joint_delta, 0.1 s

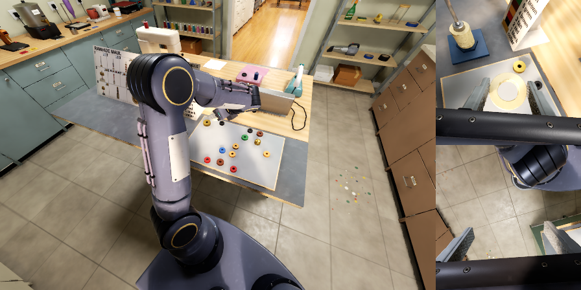R joints -32 -30 -3 104 -21 115 22, 179 -279 350, 0 0 -100, 0 100 0, 110. L joints -16 24 -14 100 -65 70 -67, 483 368 183, 13 69 -71, 98 -19 0, 57. Torso joints 505. Camera 33 43 653, 51 36 -78, 57 -82 0

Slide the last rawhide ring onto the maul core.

L530443480504498501452490
